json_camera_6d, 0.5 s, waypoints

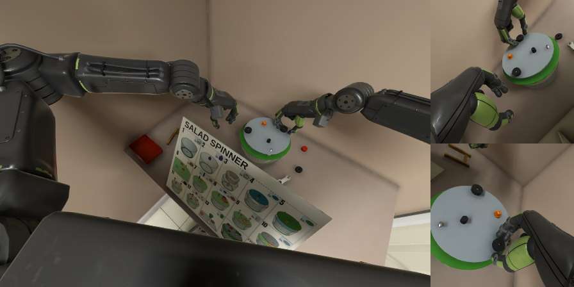R 263 -58 594, 0 56 83, -68 -60 41, 30, tips 15 24 125, 24 69 125, 6 70 125, -10 40 66, -21 39 60. L 28 -71 537, 0 55 84, -83 47 -30, 34, tips 15 -23 124, 23 -71 125, 6 -71 125, -10 -40 66, -21 -39 60. Base. Head 9 56. Camera 602, 0 -56 -83
{"right": {"position": [0.263, -0.058, 0.594], "rotation": [-0.730, 0.566, -0.383, -0.683, -0.601, 0.414], "gripper": 0.030, "thumb": [0.015, 0.024, 0.125], "index": [0.024, 0.069, 0.125], "middle": [0.006, 0.070, 0.125], "ring": [-0.010, 0.040, 0.066], "little": [-0.021, 0.039, 0.060]}, "left": {"position": [0.028, -0.071, 0.537], "rotation": [0.556, 0.694, -0.457, -0.831, 0.466, -0.303], "gripper": 0.034, "thumb": [0.015, -0.023, 0.124], "index": [0.023, -0.071, 0.125], "middle": [0.006, -0.071, 0.125], "ring": [-0.010, -0.040, 0.066], "little": [-0.021, -0.039, 0.060]}, "base": [0.000, 0.000, 0.000], "head": [0.150, 0.978]}

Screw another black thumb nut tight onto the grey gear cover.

{"right": {"position": [0.261, -0.058, 0.595], "rotation": [-0.006, 0.826, -0.564, -1.000, -0.003, 0.005], "gripper": 0.031, "thumb": [0.015, 0.024, 0.125], "index": [0.024, 0.069, 0.125], "middle": [0.006, 0.069, 0.125], "ring": [-0.010, 0.041, 0.066], "little": [-0.021, 0.039, 0.060]}, "left": {"position": [0.028, -0.071, 0.537], "rotation": [0.556, 0.695, -0.456, -0.831, 0.466, -0.303], "gripper": 0.034, "thumb": [0.016, -0.023, 0.124], "index": [0.023, -0.071, 0.125], "middle": [0.006, -0.071, 0.125], "ring": [-0.010, -0.040, 0.066], "little": [-0.021, -0.039, 0.060]}, "base": [0.000, 0.000, 0.000], "head": [0.150, 0.978]}
